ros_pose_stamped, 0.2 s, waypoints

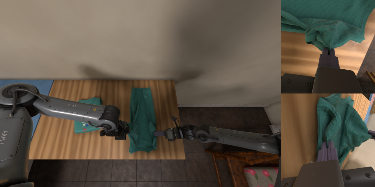R 272 -108 37, 0 82 -57, -26 55 79, 3. L 277 94 106, 0 -10 -99, -100 0 0, 3. Base. Head 0 66. Camera 220 0 815, 41 0 -91, 0 -100 0
right_pose: {position: {x: 0.2722, y: -0.1083, z: 0.0372}, orientation: {x: -0.116, y: 0.878, z: 0.460, w: 0.062}}
right_gripper: {position: 0.0033}
left_pose: {position: {x: 0.2773, y: 0.0943, z: 0.1062}, orientation: {x: 0.706, y: -0.707, z: 0.038, w: 0.036}}
left_gripper: {position: 0.0034}
base: {forward: 0.0000, left: 0.0000, turn_left: 0.000}
head: {pan: 0.000, tilt: 1.150}

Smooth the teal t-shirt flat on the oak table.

right_pose: {position: {x: 0.2724, y: -0.1074, z: 0.0376}, orientation: {x: -0.116, y: 0.880, z: 0.457, w: 0.061}}
right_gripper: {position: 0.0016}
left_pose: {position: {x: 0.2771, y: 0.1035, z: 0.1088}, orientation: {x: 0.706, y: -0.707, z: 0.036, w: 0.034}}
left_gripper: {position: 0.0018}
base: {forward: 0.0002, left: 0.0002, turn_left: 0.000}
head: {pan: -0.011, tilt: 1.149}
